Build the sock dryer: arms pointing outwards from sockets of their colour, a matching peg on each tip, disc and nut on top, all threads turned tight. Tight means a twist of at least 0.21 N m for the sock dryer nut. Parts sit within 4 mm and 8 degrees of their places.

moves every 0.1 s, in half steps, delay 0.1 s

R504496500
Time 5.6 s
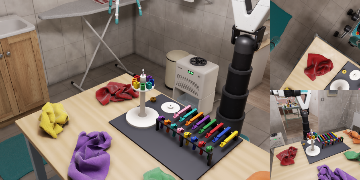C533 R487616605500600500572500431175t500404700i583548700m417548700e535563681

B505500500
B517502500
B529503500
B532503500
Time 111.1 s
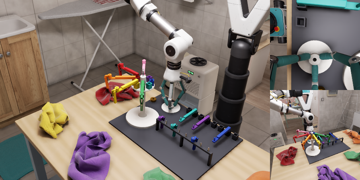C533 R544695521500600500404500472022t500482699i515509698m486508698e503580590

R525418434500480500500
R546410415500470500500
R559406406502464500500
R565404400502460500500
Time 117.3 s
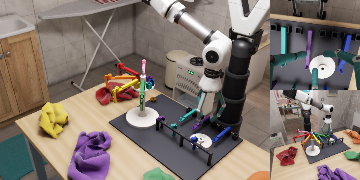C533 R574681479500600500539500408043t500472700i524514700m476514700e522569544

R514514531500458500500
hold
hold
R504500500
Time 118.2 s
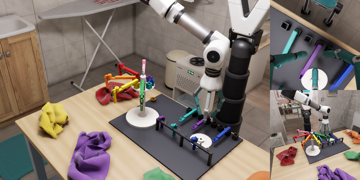C533 R577685486500600500566500425037t500476700i522513700m478513700e521571545

R502526500t500502499i497498499m502498499
R502516500t500506498i492495497m508495497
R502508500t500508498i491494497m509494497
hold
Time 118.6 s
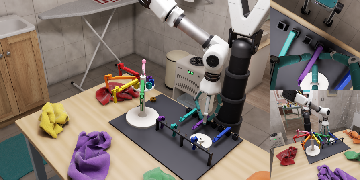C533 R577689486500600500566500425020t500484699i514508699m486508698e522573545

Rt500507498m505496499
Ri497496499m503496499
hold
R504496502500500502500i498495498
R504492502498500504500m502495498
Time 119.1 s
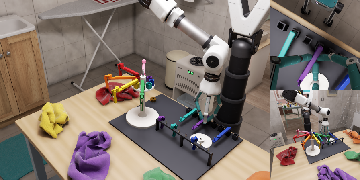C533 R577690486500600500566500425012t500486699i509507698m491507698e522573545

R504488502
R502482500
R502476500
R500468500i498494499m501494499
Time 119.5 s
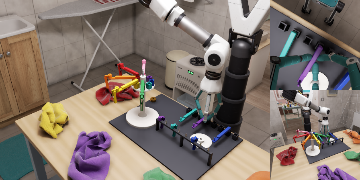C533 R577687487499600499566500425012t500486699i509507698m491507698e521572545

R490458505500508500500
R477448512500522500500i496496499m504497499e478464529
R456436521500550498500e464456550
R440428528500578498500
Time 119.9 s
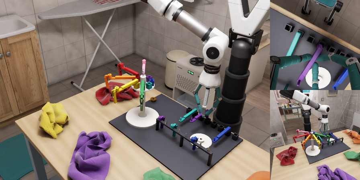C533 R574681488499600499560500420012t500486699i509507698m491507698e520568548

R433426533502598498500
R435428533502608498500e461464573
R440432532502612498500e467462570
R446432528502612498500
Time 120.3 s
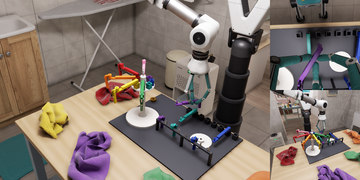C533 R563669493500600500508500400012t500486699i509507698m492507698e512561559

R448436528504612498500
R452436527504612498500m502495499
R452438527504614500500e482468559
R452440527504614500500e486466555
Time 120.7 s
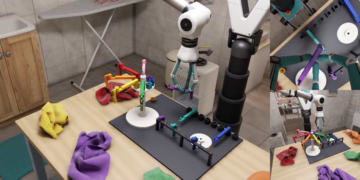C533 R553658498501600501445501417012t500486699i509507698m491507698e508556570

R452440527504614500500e488462557
R452442529506612500500
R452442529506612502500
R450442529506612502500
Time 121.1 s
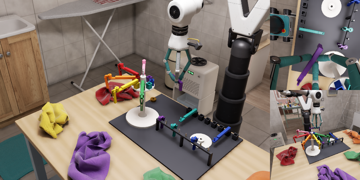C533 R545648503503600502405503469012t500486699i508507698m491507698e506550580

R446444530506614502500e494470560
R440446532506612502500e496470560
R433456533506608502500e496478560
R431468533506600502500e496486556
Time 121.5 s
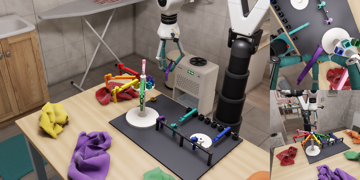C533 R533638509504600503409502542012t500486699i508507698m491506698e505543592

R436484528506580502500i497495498m503496498e497492546
R446494522504556502500
R469500512502530502500
R488500505502514502500
